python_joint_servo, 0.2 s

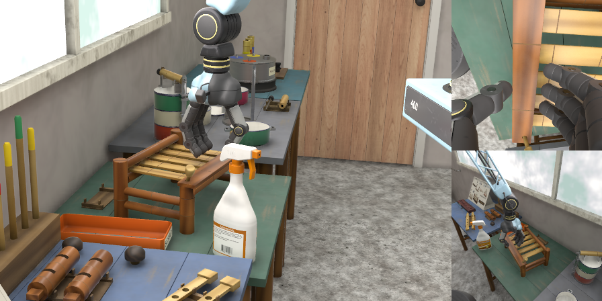R joints 30 38 -4 117 6 25 -10, 535 -318 161, 0 0 -100, 87 -50 0, 40, tips 0 -32 176, 30 31 178, 0 30 178, -30 30 178. Torso joints 468. Camera 699 1229 654, -12 -94 -31, -99 11 3
arm.servo_j([0.530, 0.659, -0.074, 2.049, 0.113, 0.442, -0.166])
arm.gripper.move(0.040)
arm.move_thumb(0.000, -0.032, 0.176)
arm.move_index(0.030, 0.031, 0.178)
arm.move_middle(0.000, 0.030, 0.178)
arm.move_ring(-0.030, 0.030, 0.178)
torso.move(0.468)

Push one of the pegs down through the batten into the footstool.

arm.servo_j([0.528, 0.648, -0.077, 2.048, 0.111, 0.456, -0.165])
arm.gripper.move(0.042)
arm.move_thumb(0.000, -0.034, 0.176)
arm.move_middle(0.000, 0.031, 0.178)
arm.move_ring(-0.030, 0.031, 0.178)
